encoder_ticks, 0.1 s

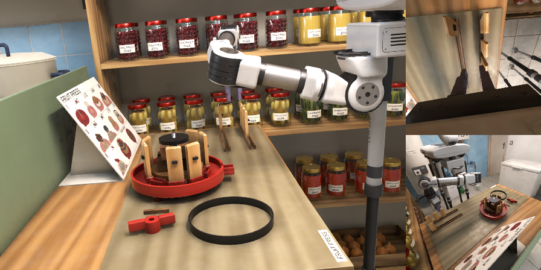R joints -1 103 77 101 74 100 -22, 542 -378 159, -1 1 -100, -99 -16 1, 28. Torso joints 620. Base. Camera 669 1052 432, 0 -96 -27, -100 2 -8
2034,3224,2924,3199,2886,3186,1795,28,620,0,0,2048

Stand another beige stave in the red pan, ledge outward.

2097,3218,2939,3180,2903,3175,1847,28,620,0,0,2048
